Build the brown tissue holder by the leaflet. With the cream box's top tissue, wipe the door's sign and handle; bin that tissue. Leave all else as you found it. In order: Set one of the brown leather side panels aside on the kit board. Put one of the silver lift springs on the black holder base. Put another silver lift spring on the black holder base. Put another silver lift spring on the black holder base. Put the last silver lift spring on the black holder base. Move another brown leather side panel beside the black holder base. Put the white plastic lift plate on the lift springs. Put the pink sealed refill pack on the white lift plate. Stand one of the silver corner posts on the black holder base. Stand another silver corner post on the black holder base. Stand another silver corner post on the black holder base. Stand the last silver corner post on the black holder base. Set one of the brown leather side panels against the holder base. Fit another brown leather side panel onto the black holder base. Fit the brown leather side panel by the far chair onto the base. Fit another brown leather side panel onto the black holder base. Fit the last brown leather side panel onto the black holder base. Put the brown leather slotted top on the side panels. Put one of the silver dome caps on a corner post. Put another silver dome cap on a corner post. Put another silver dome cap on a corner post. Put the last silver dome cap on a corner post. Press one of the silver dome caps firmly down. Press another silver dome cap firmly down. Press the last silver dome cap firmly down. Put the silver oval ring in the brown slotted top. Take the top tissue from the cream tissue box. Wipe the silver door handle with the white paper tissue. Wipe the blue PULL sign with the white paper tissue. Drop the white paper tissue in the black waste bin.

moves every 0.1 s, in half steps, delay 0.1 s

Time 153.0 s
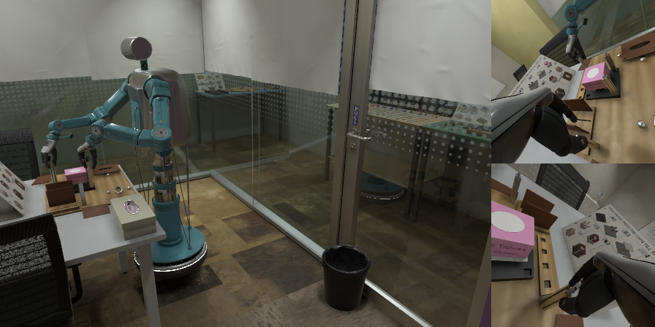C520 R231665708500600499474499403012t515528625i515567625m506543574e279613787 L314644644500600500596500473017t515476624i515430625m507456574e407609633

Ri500496500
Rt500505500i500496500
Rt500505500i500495500
Rt500503499i500497499
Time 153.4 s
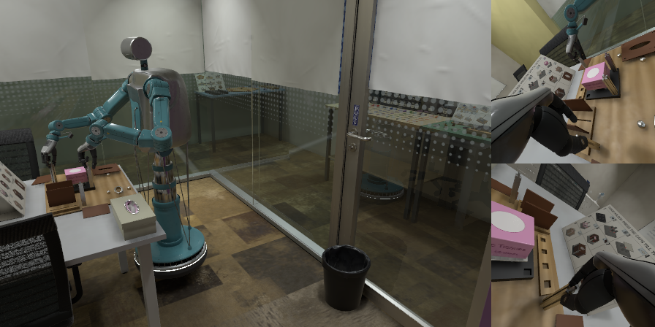C520 R231665708500600499474499403005t516533625i516563626m506543574e279613787 L314644644500600500596500473017t515476624i515430625m507456574e407609633

Rt500510496i501490496m500500498
Rt502517493i503483493m500500497
Rt502519493i503482494
Rm500500497
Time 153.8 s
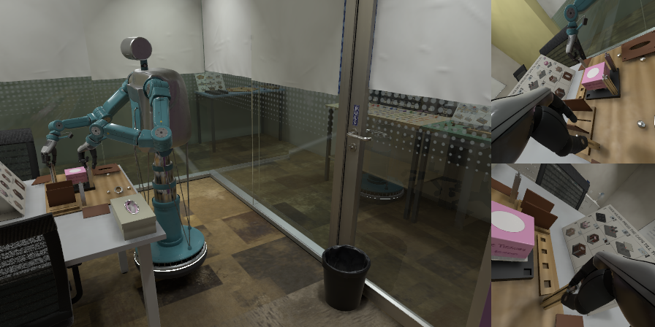C520 R231665708500600499474499403003t516535624i516561625m506544572e279613787 L314644644500600500596500473017t515476624i515430625m507456574e407609633

R500496500m500500497
R500478500m500500497
R500460498500498500500m500500497
R508454494500486498500
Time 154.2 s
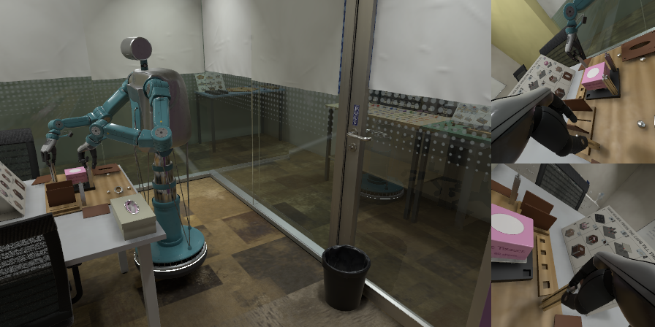C520 R231662708500600499474499403003t515535624i516561625m506544569e279613787 L314644644500600500596500473017t515476624i515430625m507456574e407609633

R517460489498474496500m500500497
R525480483496462492500
R529498478493452490500m500500497
R533508476493448490500
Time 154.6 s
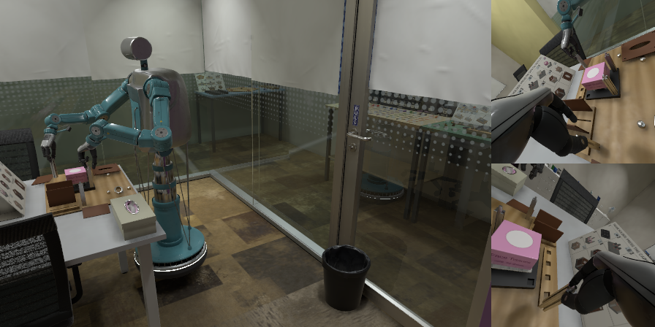C520 R235656705504600498496498400003t515535624i516561625m506544566e276610786 L314644644500600500596500473017t515476624i515430625m507456574e407609633

R533510476494448492500
R531508476494450492500m500501498
R529508476494454492500
R521508483496466494500
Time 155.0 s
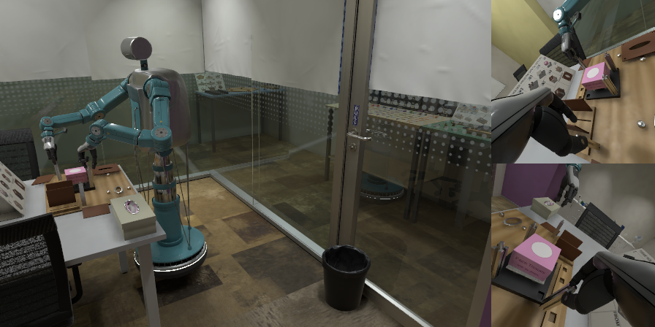C520 R242658699512599495536491407003t515535624i516561625m506545563e275601770 L314644644500600500596500473017t515476624i515430625m507456574e407609633

R513506489496478496500
R508506494498484498500
R510506495500488498500e506428430
Re507446452
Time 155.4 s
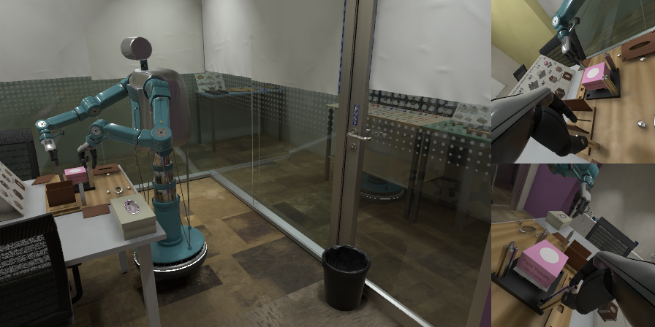C520 R245659697515599495548488413003t515535624i516561625m506545563e276590757 L314644644500600500596500473017t515476624i515430625m507456574e407609633

hold
R498500504
hold
hold
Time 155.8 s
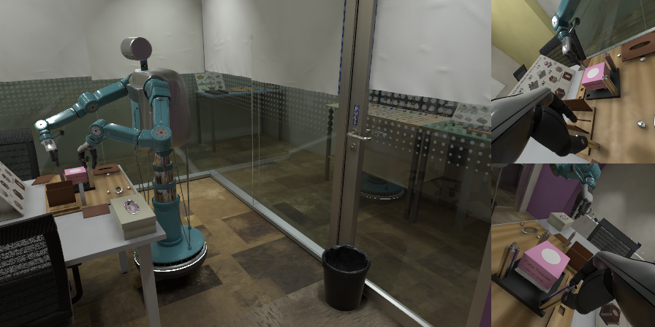C520 R246660697515599495548488413003t515535624i516561625m506545563e276587755 L314644644500600500596500473017t515476624i515430625m507456574e407609633

hold
hold
hold
R498494498e494542536
R504486502e494574570
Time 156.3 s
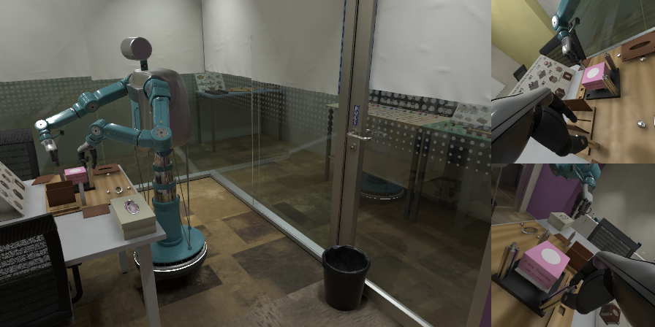C520 R245659697515599495548489413003t515535624i516561625m506545563e276590757 L314644644500600500596500473017t515476624i515430625m507456574e407609633

R510490507
R506494506
hold
hold
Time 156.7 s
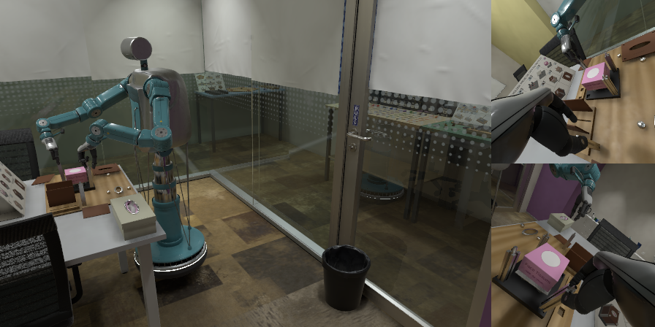C520 R247658698515599496548489413003t515535624i516561625m506545563e276598765 L314644644500600500596500473017t515476624i515430625m507456574e407609633

hold
R498498500e498506504 L500498500
Re495520512 L500498500e498510496
R500498500e493534518 L500498500e496516492
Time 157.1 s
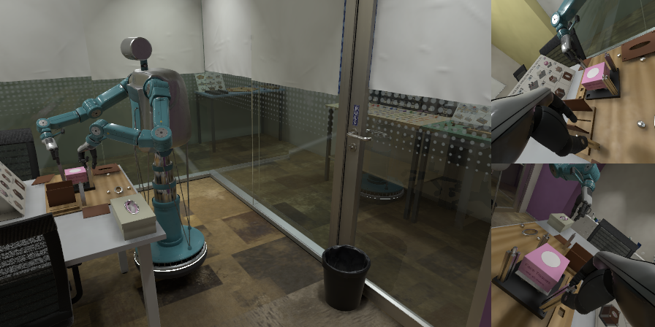C520 R246657698515599495548488413003t515535624i516561625m506545563e275598765 L314644644500600500596500473017t515476624i515430625m507456574e407609633

Re491542523 Le495518490
Re489546521 Le493522486
Re487546519 Le491524486
R500500500e487544517 Le491524486
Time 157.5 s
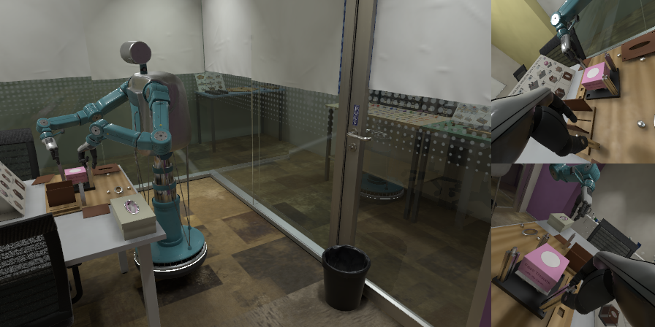C520 R247657698515599496548489413003t515535624i516561625m506545563e273609770 L314644644500600500596500473017t515476624i515430625m507456574e405614630

Re489538513 Le491522486
R500500500e490532509 L500500500e493520488
Re492524506 L500502500e494514492
R500502500 Le496510496
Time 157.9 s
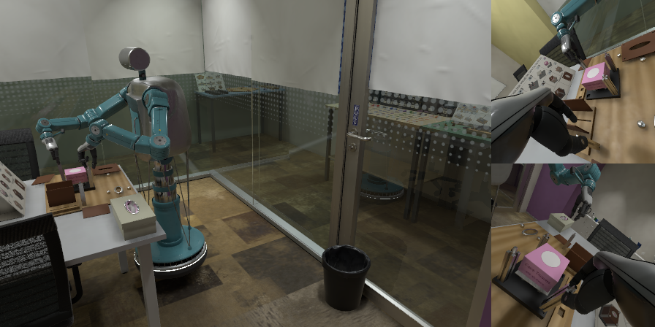C520 R246658698515599496548489413003t515535624i516561625m506545563e271616772 L314644644500600500596500473017t515476624i515430625m507456574e404619628

hold
hold
R496508498498498496500
R494516496496498494500
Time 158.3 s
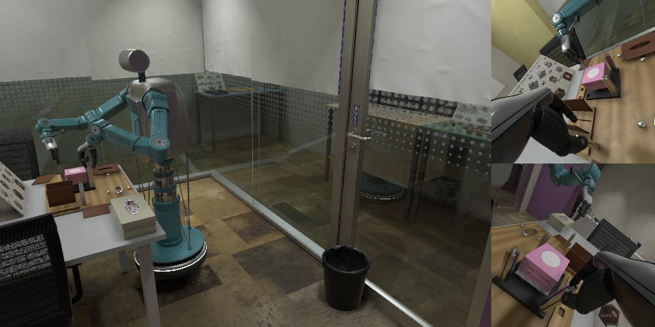C520 R246658698515599495548489413003t515535624i516561625m506545563e270616772 L314644644500600500596500473017t515476624i515430625m507456574e404619628

R496514496496500496500
hold
hold
hold
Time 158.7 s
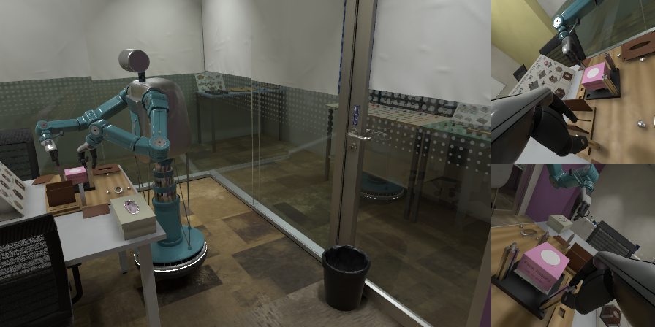C520 R246660697518598493548485414003t515535624i516561625m506545563e271616770 L314644644500600500596500473017t515476624i515430625m507456574e404619628

R500502500
R502504498
R502506498
R500508500
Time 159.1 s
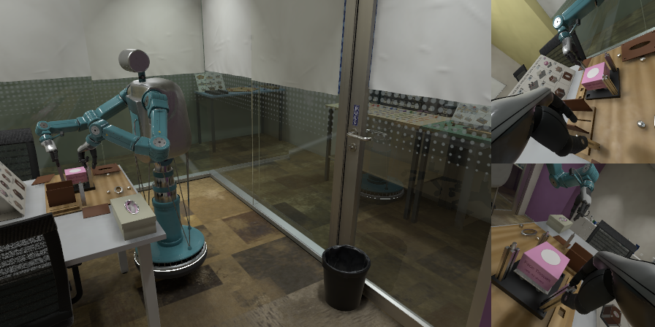C520 R246660697518598493548485414003t515535624i516561625m506545563e271616770 L314644644500600500596500473017t515476624i515430625m507456574e404619628

hold
R498504500
R496502500
hold
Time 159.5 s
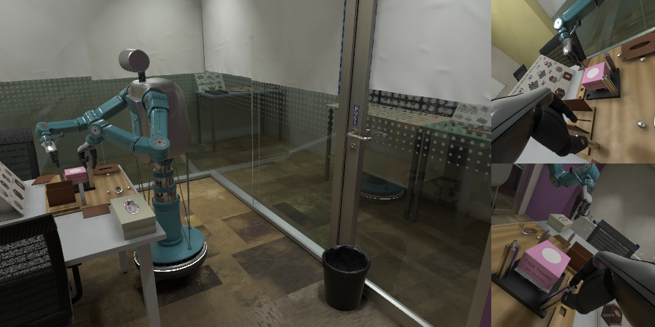C520 R246662697518598493548485414003t515535624i516561625m506545563e271616770 L314644644500600500596500473017t515476624i515430625m507456574e404619628

R500502500502500502500
R504506500
hold
hold
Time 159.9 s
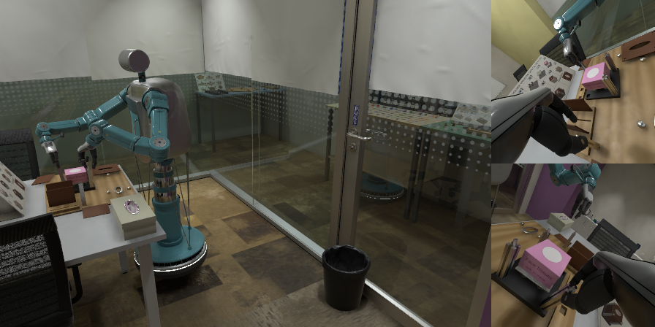C520 R246662697517598494548486413003t515535624i516561625m506545563e271616770 L314644644500600500596500473017t515476624i515430625m507456574e404619628

hold
R508502498502500508500
R516506495503500514500
R518508495505500516500
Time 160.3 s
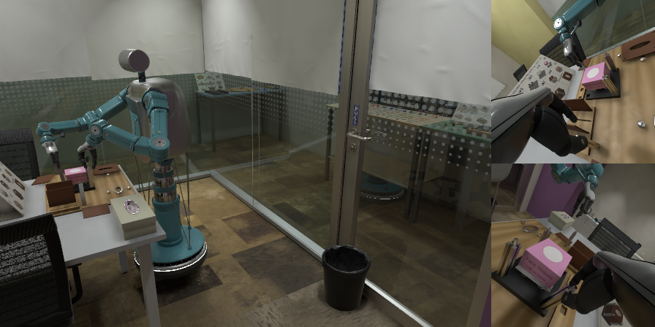C520 R247663697512599495549490413003t515535624i516561625m506545563e272618772 L314644644500600500596500473017t515476624i515430625m507456574e404619628

R516508495505500516500
R514506497503500512500
R510504497500500506500
hold
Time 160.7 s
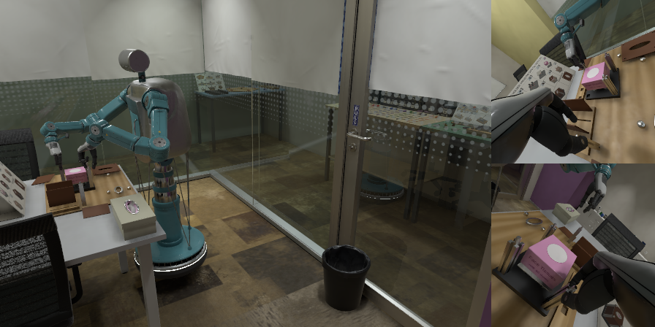C520 R250664696504600498549496413003t515535624i516561625m506545563e273621774 L314644644500600500596500473017t515476624i515430625m507456574e404619628

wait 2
Rt501509497i501491497
Rt500499500i500499500
Ri500501500
Rt500499500i500502500
Rt500499500i500502500
Rt500498500i500502500
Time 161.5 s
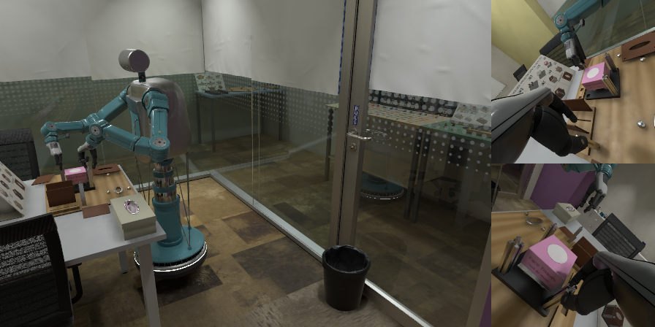C520 R250664696504600498549496413006t515533624i515563625m506545563e273621774 L314644644500600500596500473017t515476624i515430625m507456574e404619628

Rt500491500i500507500m500499504
Rt500492500i500506500
Ri500503500m500499508
Rt500498500m500499507
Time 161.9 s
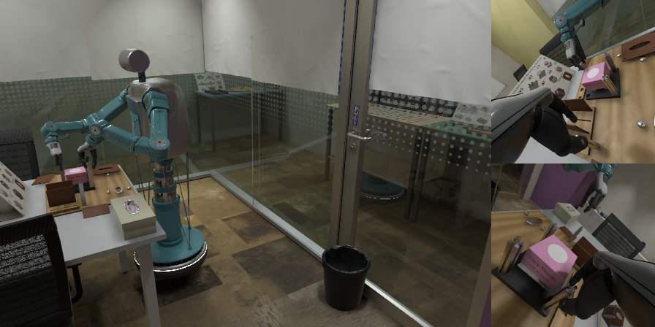C520 R250664696504600498549496413016t515525624i515569625m506544566e273621774 L314644644500600500596500473017t515476624i515430625m507456574e404619628

Rm500500503
Rm500500502
Rm500500502
Rm500500502
Rm500500502
R500486500m500501502 L498494498500504500500t500501500i499499500
R500464500 L494486494500512500500
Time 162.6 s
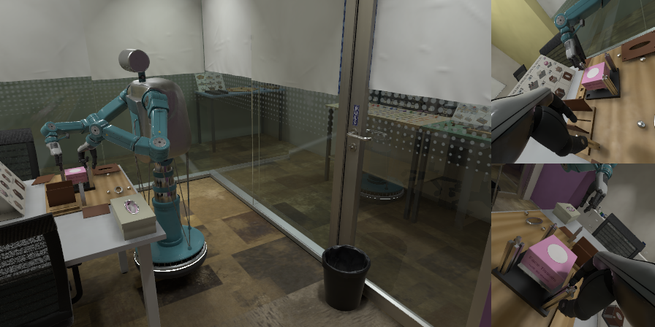C520 R250664696504600498550496413017t515524624i515569625m506543573e273621774 L314644644500600500596500473017t515476624i515430625m507456574e403619628

R499448512500504502500 L487494489500524500500i500499500
R502444532502512502500 L481514483500538500500
R503454560502524500500 L477530481500548500500
R505470586502534500500 L475536479500552500500
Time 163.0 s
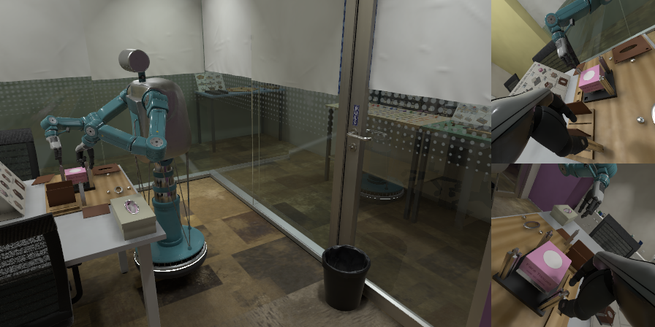C520 R250655699502600498546497411017t515524624i515569625m506544574e271621778 L311644642500600500590500457019t515476624i515429625m507456574e399618627

R506482604502540500500 L475536479500550500500
R506484608502542500500 L477534479500548500500
R506484608502544500500 L479532481500542500500
R506486608502544500500 L483532487498534500500
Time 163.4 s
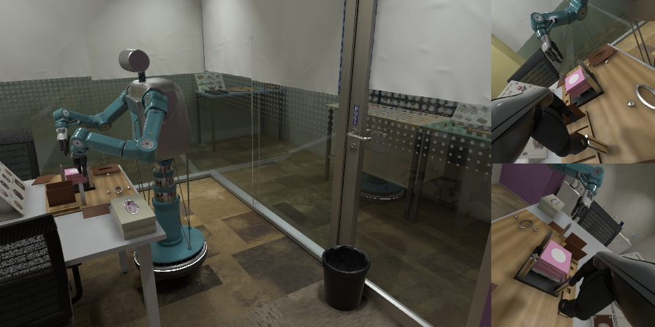C520 R251649719501600498520498402017t515524624i515569625m506544574e274626802 L306652637500600501569501427019t515477624i515429625m507456574e388620627

R506486608502542500500 L490524493498522500500
R506484606502540500500
R505486592502536500500 L500502498
R504490574502530500500
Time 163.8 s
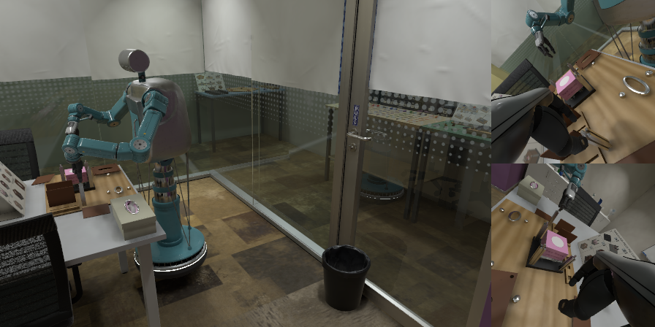C520 R252646742500600499488499401017t515524624i515569625m506544574e281625826 L304657635500600501555501417019t515477624i515429625m507456574e382621628

R503494550502520498500
R501496522
R500498504500502500500
R500500500
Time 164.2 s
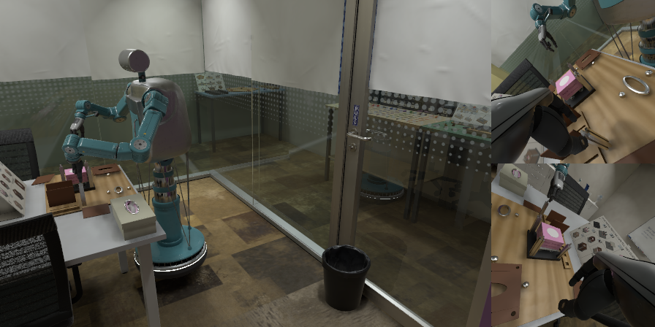C520 R253644753500600500473500404017t515524624i515569625m506544574e286621837 L304657635500600500555500417019t515477624i515429625m507456574e382621628

hold
hold
hold
L500504500
L500520500
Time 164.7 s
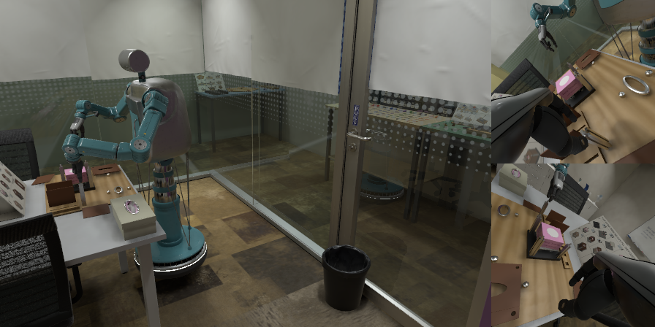C520 R253644753500600500473500404017t515524624i515569625m506544574e286621837 L304657635500600500555500417019t515477624i515429625m507456574e382621628

L500538500500502500500
L500542500
L500532500
L500518502
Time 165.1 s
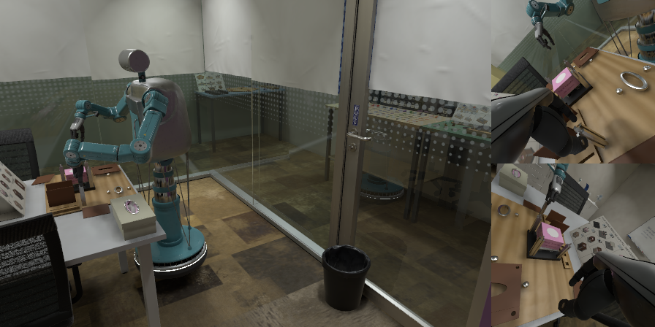C520 R253644753500600500473500404017t515524624i515569625m506544574e286621837 L304664635500600500555500416019t515477624i515429625m507456574e382623630

hold
hold
hold
Lt501495500i500505500
hold
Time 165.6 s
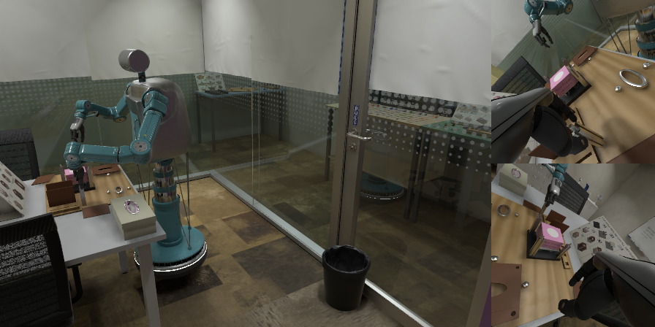C520 R253644753500600500473500404017t515524624i515569625m506544574e286621837 L304665635500600500555500416018t515476624i515429625m507456574e382623630

Lt500495500i500505500
Lt500496500i500505500
Lt500496500i500505500
Lt500496500i500506500
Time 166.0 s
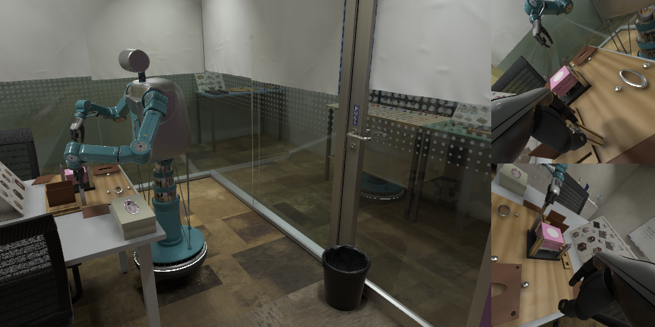C520 R253644753500600500473500404017t515524624i515569625m506544574e286621837 L304665635500600500555500416008t515470624i515437626m507456574e382623630

Lt500496500i501506500
Lt500497499i501504499
Lt500491497i501509497m500500498
Lt501484495i502514494m500500497
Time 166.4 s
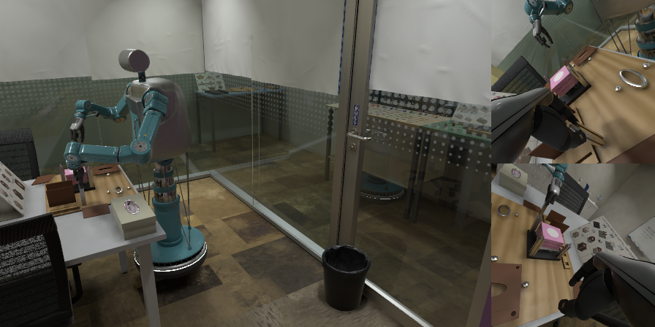C520 R253644753500600500473500404017t515524624i515569625m506544574e286621837 L304665635500600500555500416005t515469624i516440626m507456574e382623630

Lt502482494i503516494m500500497
Lt502482494i503517494m500500497
Lm500500497
Lt502482494i502517493m500500497
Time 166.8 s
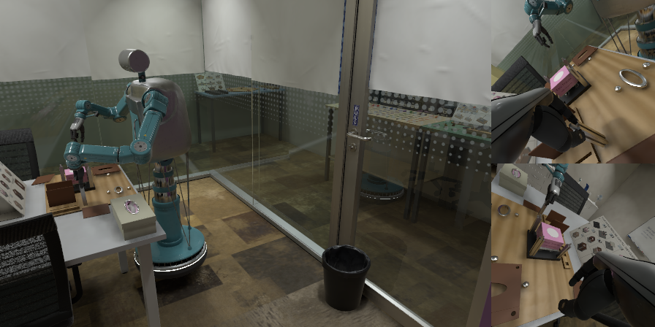C520 R253644753500600500473500404017t515524624i515569625m506544574e286621837 L304665635500600500555500416004t515467624i516441625m507456570e382623630

Li503518493m500500497
L500488500t502481494m500500497
L500468500t502481493m500500497
L499454510m500500497
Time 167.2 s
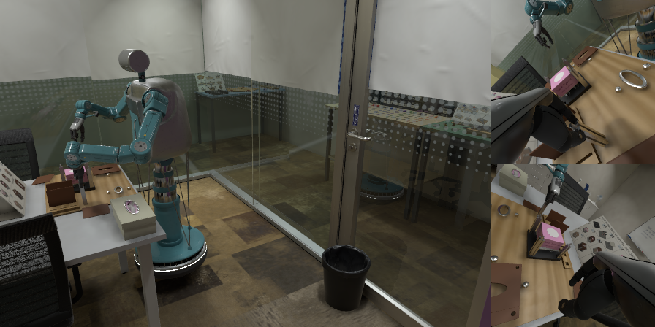C520 R253644753500600500473500404017t515524624i515569625m506544574e286621837 L304662635500600500555500416004t515467624i517441625m507456566e382622629

L496454532502500498500m500500497
L491468561504502498500
L489486583506502500500
L485500595508502500500
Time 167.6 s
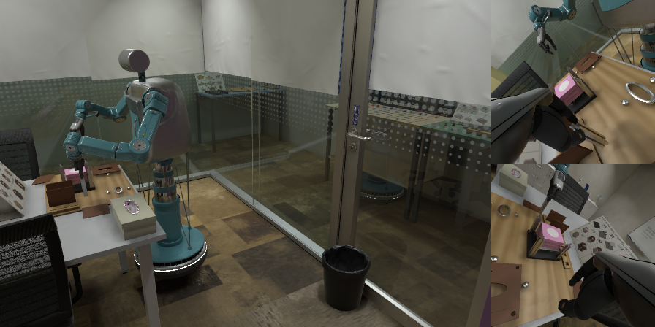C520 R253644753500600500473500404017t515524624i515569625m506544574e286621837 L302655647501600502554501416003t515467624i517441625m507456563e380623630

L479506597508502498500
L463508588508504498500
L440506569508504498500
L420506542510502499500t503482494m500499499
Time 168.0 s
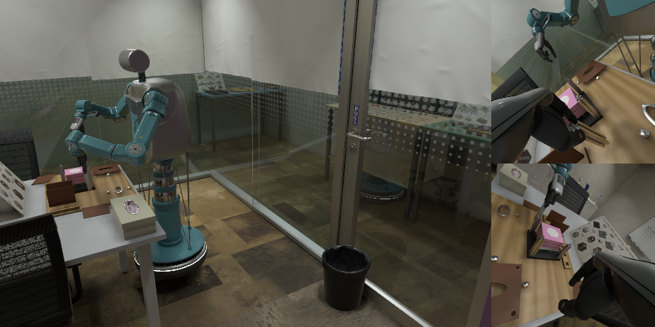C520 R253644753500600500473500404017t515524624i515569625m506544574e286621837 L294657665503600508552505415003t515467624i517441625m507456563e371627636

L407506513508502500500
L401506493506502500500
L403504487506502500500
L415506487506502500500
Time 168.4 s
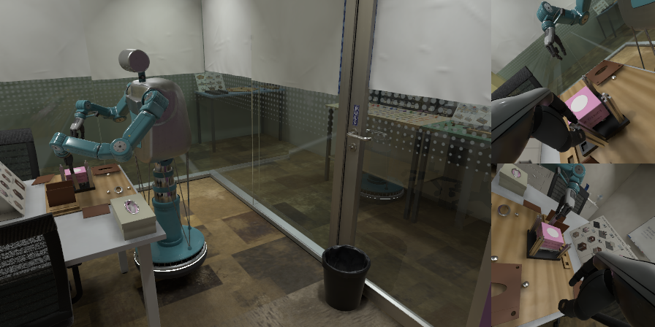C520 R253644753500600500473500404017t515524624i515569625m506544574e286621837 L277658666504599513551509415004t516467624i517441625m507455562e356625641

L435508488
L459508490
L482504495500500502500
Lt504481494
